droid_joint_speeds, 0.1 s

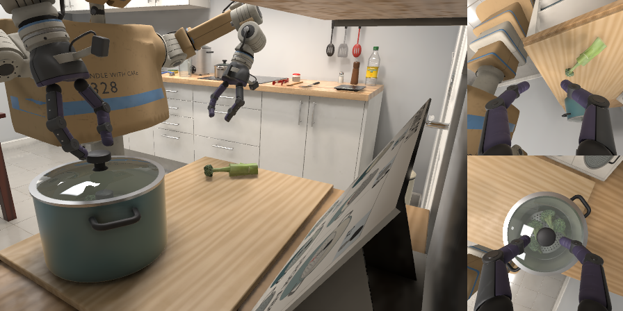R joints 146 51 -126 110 -69 21 -143, 432 -343 191, 32 12 -94, 34 -94 0, 49, tips 0 -33 146, 0 32 147. L joints 125 35 -114 110 -47 37 -19, 353 117 149, -14 -47 -87, 96 -29 0, 52, tips 0 35 146, 0 -34 147. Torso joints 455. Base. Camera 870 -644 341, -50 80 -32, 85 53 2

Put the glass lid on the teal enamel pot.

[0.32, 0.01, 0.19, 0.26, -0.26, 0.25, 0.24, 0.47, 0.000, -0.050, 0.000, 0.000, 0.054, 0.000, 0.00, 0.00, 0.00, 0.00, 0.00, 0.00, 0.00, 0.58, 0.000, 0.000, 0.000, 0.000, 0.000, 0.000, 0.000, 0.000, 0.000, 0.00]
